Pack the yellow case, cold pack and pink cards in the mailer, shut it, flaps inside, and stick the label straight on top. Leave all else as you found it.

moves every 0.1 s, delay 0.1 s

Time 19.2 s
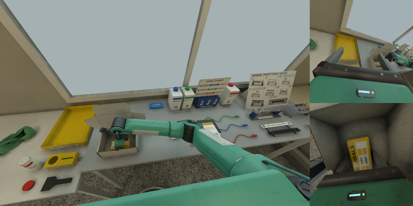C544 R448662322483599498487500599073e551619321 L348578284526534591594470485110e378621180 E492544

hold
hold
R501491499
R501482499
R501469499
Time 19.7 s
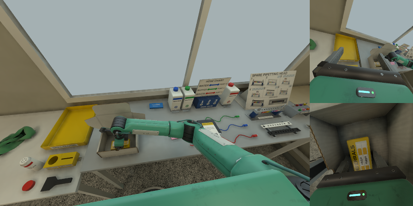C544 R448661322483599497487500599073e551619321 L348577284526534591594470485110e378621180 E492544

R502460498
R509457497
R518460496499501500500e509491508
R535470497499502500500e525498505
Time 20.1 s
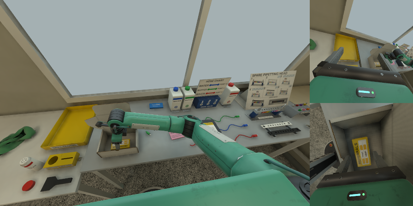C544 R449646321483599498487500599073e551613325 L348578284526534591594470485110e378621180 E492544

R550481496499503500503
R562489498499504499500
R567494500499506498500e562489504
R567498507499508498500e566484502
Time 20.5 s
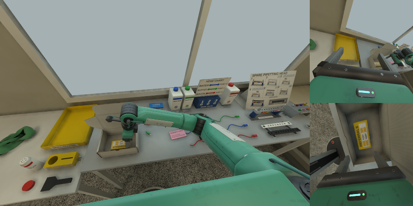C544 R468636321483599497491501600076e567613326 L348577284526534591594470484110e378621180 E492544

R565500515499510498503
R560505525498514498500
R553510534497518497500
R544516544497524496500
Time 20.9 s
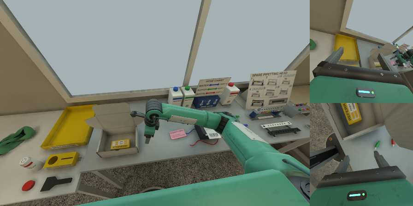C544 R495636327485599498507503600079e594608324 L348577284526534591594470484110e377621181 E492544

R534520552497529495504
R523522557496535494500
R515521559497539494500
R507517559498541494500
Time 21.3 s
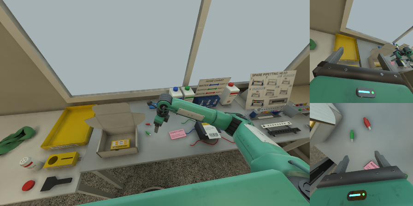C544 R509644348490600498547507588083e602607321 L348577284526534591594470485110e377621181 E492544

R501513558499543494503
R495508556500544493500
R493503554501544493500
R491500550501544494500
